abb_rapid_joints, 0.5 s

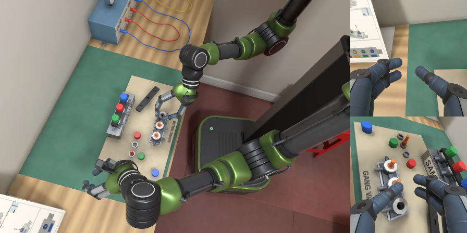R joints -29 1 103 34 -85 30, 500 106 83, 62 50 -61, 79 -37 50, 16, tips 0 -17 146, 12 16 147, -12 16 147. L joints 26 20 90 49 -97 42, 678 366 161, 74 -2 -68, -21 -95 -21, 20, tips 0 19 145, 12 -19 146, -12 -18 146. Torso joints 666. Camera 519 484 880, -8 -42 -90, -99 -6 11
T_ROB_R: MoveAbsJ [-29.4,0.6,102.6,33.8,-84.8,29.7], vmax, fine, tool0;
T_ROB_R: g_MoveTo 16.3;
T_ROB_R: Set_thumb [0.0,-17.1,145.6];
T_ROB_R: Set_index [11.5,16.1,146.5];
T_ROB_R: Set_middle [-11.5,16.5,146.9];
T_ROB_L: MoveAbsJ [25.8,19.6,90.5,49.1,-96.8,41.9], vmax, fine, tool0;
T_ROB_L: g_MoveTo 20.4;
T_ROB_L: Set_thumb [0.0,19.1,145.0];
T_ROB_L: Set_index [11.5,-18.6,146.4];
T_ROB_L: Set_middle [-11.5,-18.3,146.3];
Set_torso [665.6];

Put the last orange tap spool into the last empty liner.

T_ROB_R: MoveAbsJ [-26.6,-8.0,112.0,30.3,-72.0,49.0], vmax, fine, tool0;
T_ROB_R: g_MoveTo 16.5;
T_ROB_R: Set_thumb [0.0,-17.4,145.7];
T_ROB_R: Set_index [11.5,16.3,146.6];
T_ROB_R: Set_middle [-11.5,16.8,146.7];
T_ROB_L: MoveAbsJ [25.8,19.6,90.4,49.0,-96.8,41.9], vmax, fine, tool0;
T_ROB_L: Set_thumb [0.0,19.2,145.0];
T_ROB_L: Set_index [11.5,-17.7,146.4];
